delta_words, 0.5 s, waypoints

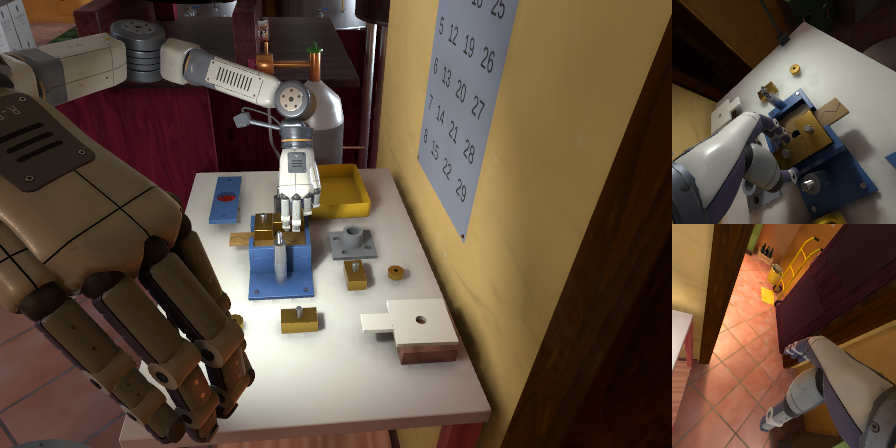R -102 200 178, 0 100 0, 92 0 -38, 96, tips 15 -12 123, 21 106 124, 4 106 125, -13 107 122, -28 104 102. L -75 518 793, -2 99 16, -10 -16 98, 40, tips 15 -19 125, 24 -74 125, 6 -74 125, -10 -40 66, -21 -39 60. Base. Camera 598, 2 56 83, 100 -3 0

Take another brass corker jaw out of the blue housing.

R right 0 L down 4 close 25t504459485i498522494m499521493r500500497l501500497 B500500500
